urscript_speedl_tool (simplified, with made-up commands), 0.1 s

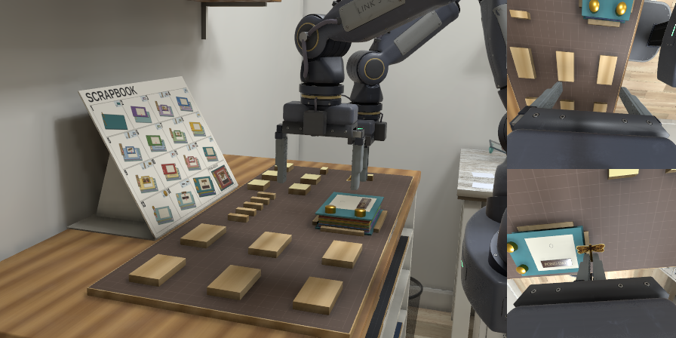R 232 291 1236, 1 100 0, 33 -1 94, 5. L 107 230 946, 0 100 0, 94 0 -33, 110. Base. Camera 374, 0 22 97, 100 -1 0

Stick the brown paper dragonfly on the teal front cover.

right: speedl(in_tool([0.003, -0.216, 0.006, 0.00, 0.00, 0.00]), a=5)
right: rq_move(255)
left: speedl(in_tool([-0.004, 0.001, 0.000, 0.00, 0.00, 0.00]), a=5)
left: rq_move(0)
set_base([0.000, 0.000, 0.00])
